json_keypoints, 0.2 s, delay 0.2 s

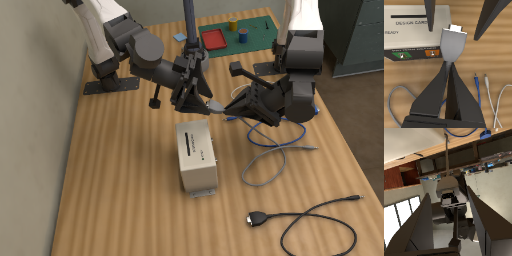R 368 26 171, 16 88 -45, -98 19 1, 54. L 376 76 149, -12 -69 -71, -98 18 -1, 8. Camera 906 24 709, -65 -5 -76, 4 99 -10
{"right": {"points": [348.8, -79.0, 225.1, 404.3, 19.3, 170.1, 331.6, 33.0, 171.1]}, "left": {"points": [390.7, 159.1, 234.3, 362.8, 78.4, 149.0, 389.8, 73.3, 149.4]}}

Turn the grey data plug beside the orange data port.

{"right": {"points": [350.1, -71.1, 220.3, 406.4, 27.0, 165.5, 333.8, 41.3, 166.7]}, "left": {"points": [390.7, 159.3, 234.4, 366.5, 77.9, 149.0, 386.2, 74.2, 149.3]}}
